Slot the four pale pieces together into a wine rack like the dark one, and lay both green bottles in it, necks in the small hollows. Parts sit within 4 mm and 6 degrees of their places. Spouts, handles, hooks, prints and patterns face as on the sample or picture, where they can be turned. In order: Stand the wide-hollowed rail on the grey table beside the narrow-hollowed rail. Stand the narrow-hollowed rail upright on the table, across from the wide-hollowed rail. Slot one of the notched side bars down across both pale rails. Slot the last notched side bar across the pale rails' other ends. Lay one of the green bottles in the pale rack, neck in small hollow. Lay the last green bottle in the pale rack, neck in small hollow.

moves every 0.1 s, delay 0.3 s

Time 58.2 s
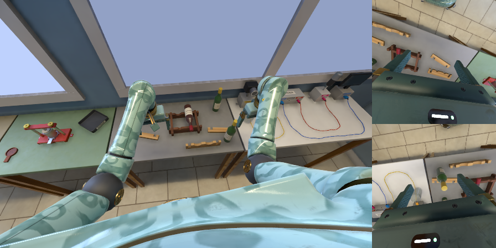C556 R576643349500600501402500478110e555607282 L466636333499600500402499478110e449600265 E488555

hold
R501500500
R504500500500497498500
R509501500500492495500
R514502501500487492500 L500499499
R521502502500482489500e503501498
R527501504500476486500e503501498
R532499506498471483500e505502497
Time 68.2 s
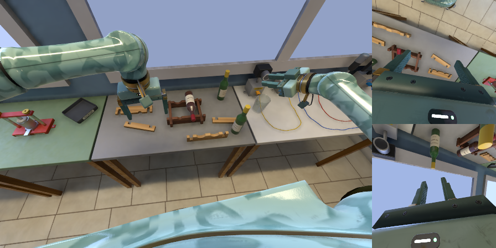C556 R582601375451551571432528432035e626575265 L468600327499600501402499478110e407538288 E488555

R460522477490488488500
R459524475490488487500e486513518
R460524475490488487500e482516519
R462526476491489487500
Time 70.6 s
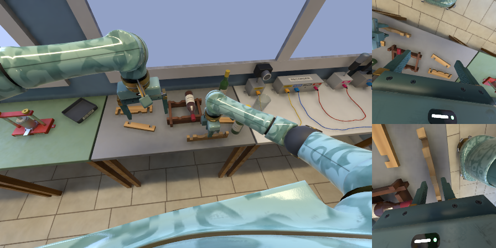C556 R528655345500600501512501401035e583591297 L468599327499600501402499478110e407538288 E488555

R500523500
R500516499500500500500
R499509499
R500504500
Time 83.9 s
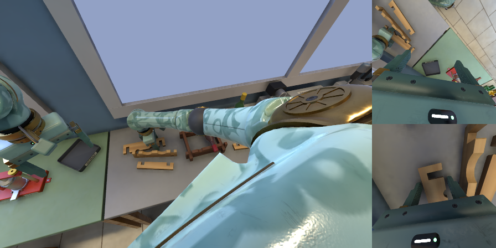C552 R461671350520598506524501403062e514591323 L420594291499600500429499429110e391535225 E455552

R500500500500500500490
R500500500500500500490
hold
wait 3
R501491505
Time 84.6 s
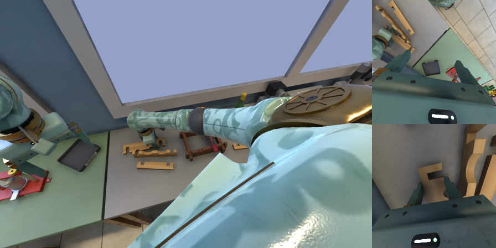C552 R461671350520598506524501403050e514591323 L420594291499600500429499429110e391535225 E455552

R501482509
R503472507498501502500 L505502500503499498500
R506467499494502502500 L510505500506497495460
R510469485491503503500 L515509499510496491460
R511474472488504503500 L519512500513495489460
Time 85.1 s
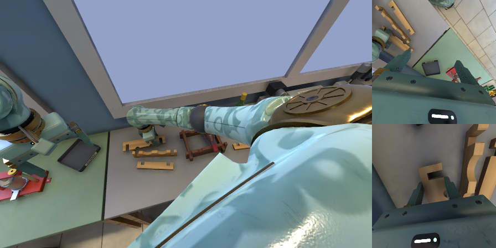C552 R461666352520598506524501403050e515590324 L421594291499600500429500429110e391535225 E455552

R513477464487505503500 L522514500514494488464
R514476462487506503500 L524514500514494488500
R516476460486506504500 L524514500515494488500
R516475459486505504500 L524514500515494488500
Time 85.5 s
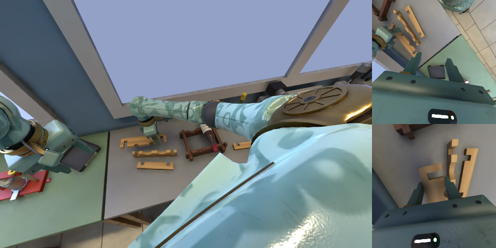C552 R465654344516598492520489403050e525590329 L427599292511598516435520426045e388542219 E455552

R516475458486505503500 L524514500514494487500
R515474458486505503500 L524515500514494487500
R515474459486505504500 L524514500515494488500
R515475461486505504500 L523513500515494488500
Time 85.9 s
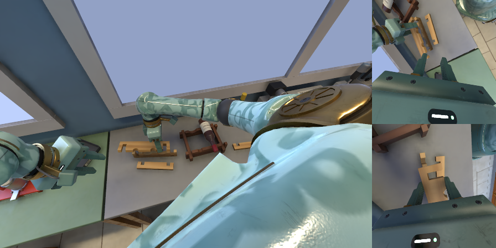C552 R472644328509596474514473405050e537590332 L437605292526589538447546428035e386555210 E455552

R513477464486505504500 L523514503514494488500
R511480468487505503500 L521515506513495489500
R507486478490504502500e514502496 L518514510510496492500
R503492488493502502500 L513512511507497495500
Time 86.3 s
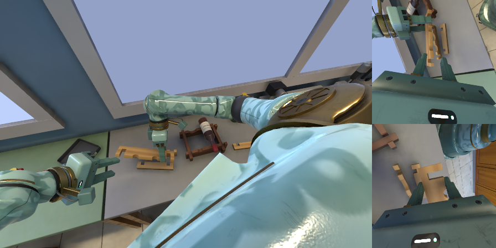C552 R478634312501590456509456411050e549589333 L447611293536573557464568436035e389570200 E455552

R501496495496501501500 L507507508
L502503503
R500499499
hold
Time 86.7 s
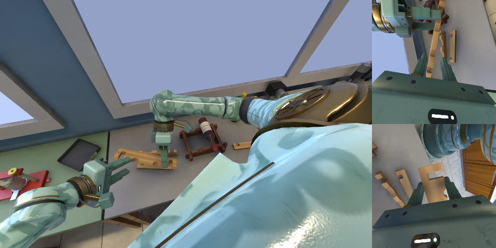C552 R481629304497583445507445417050e555589332 L454617297540561568474579444035e395583196 E455552

R500500499500500501500
hold
L503502503
L507505510500500499500
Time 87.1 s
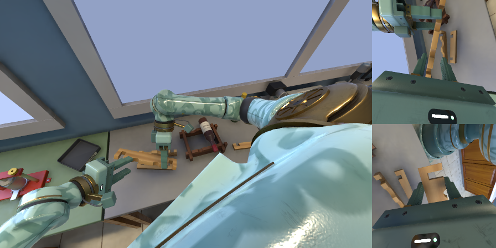C552 R481629304497583445506445417050e555589332 L454617297540561568474579445035e396584196 E455552

L511510515
L512513517
L511513516
L508511513501499500500
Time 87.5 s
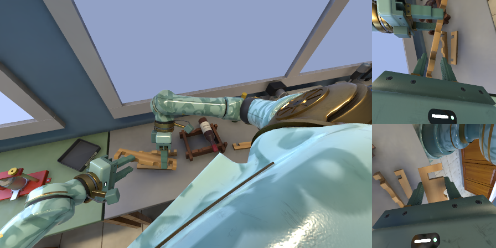C552 R481629304496583445507445417050e555589332 L456619300541561568475579445035e397585198 E455552

L505508508
L503504504
L502501502
L501500501
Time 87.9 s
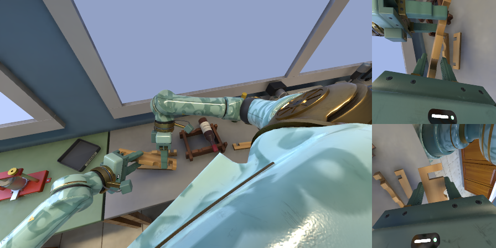C552 R481629304496583445507445417050e555589332 L460624306540560569475580445035e402589204 E455552

hold
hold
L500500499500500500465
hold
hold
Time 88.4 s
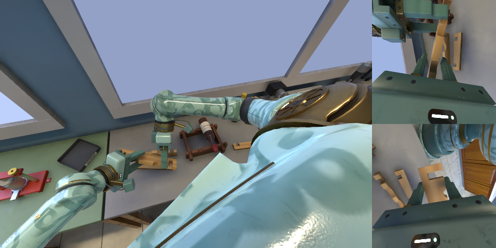C552 R481629304496583445507445417050e555589332 L461625307540560569475580445035e403590206 E455552

hold
hold
hold
R500499500500500500513
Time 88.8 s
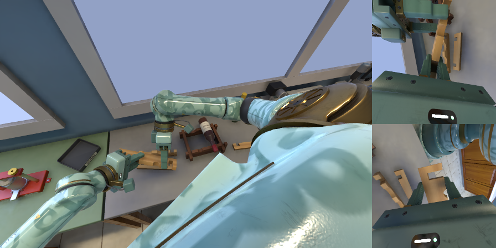C552 R481629304496583445507445417050e555589332 L461625307540560569475580445014e403590206 E455552

hold
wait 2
R501496502
R501489507
R501484511
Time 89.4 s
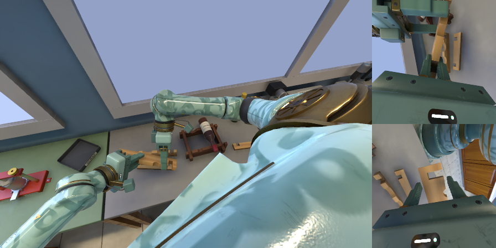C552 R481629304496583445507445417063e555589332 L461625307540560569475580445015e403590205 E455552

R501483511
R501487508 L500501499498500499500
L500505496495499499500
L499512493491498499500
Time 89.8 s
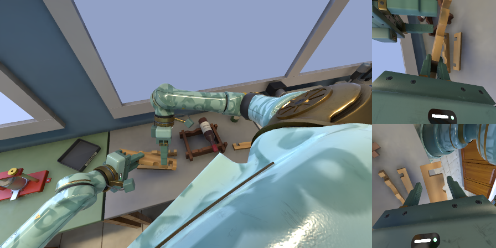C552 R481624307496583445507445417063e555586334 L461625307540560569475580445015e403590206 E455552

L499518490488498498500
L499521490485497498500
L500521492482497498500
L501520497481496497500
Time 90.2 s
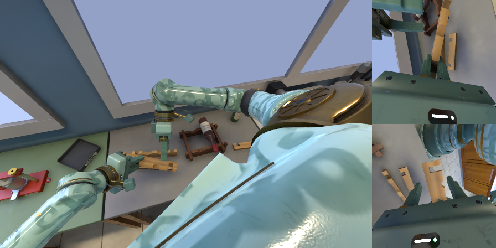C552 R481622309496583445507445417063e555584336 L461629305540566564478574437015e403589206 E455552

L502519501482496497500
L503518503483496497500
L503516504483495496500
L502515503482495496500
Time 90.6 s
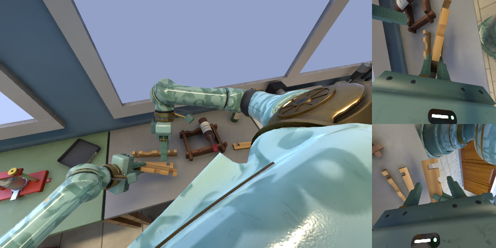C552 R481622309496583445507445417063e555584336 L461638303540579547484557419015e404588212 E455552

L500514501482495497500
L498514498483495497500
L495515495483494496500
L494519493484494496500
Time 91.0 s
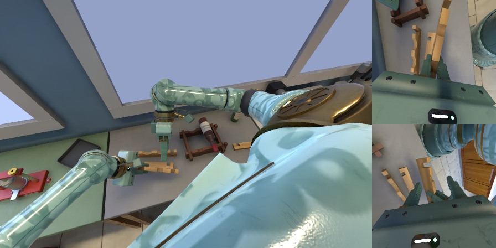C552 R481622309496583445507445417063e555584336 L461645304542586529493535406015e408586222 E455552

L495527493484495496500
L497530494488496497500
L498526497493497499500
L499517498496499500500
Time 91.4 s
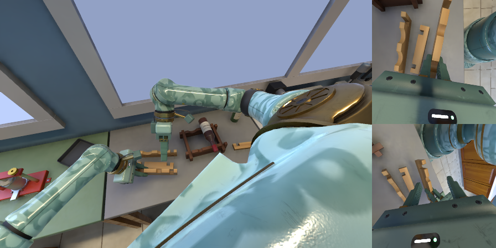C552 R481622309496583445507445417063e555584336 L459653302545589510502511401015e412585229 E455552

L500507499
L500501500500500500500
hold
hold
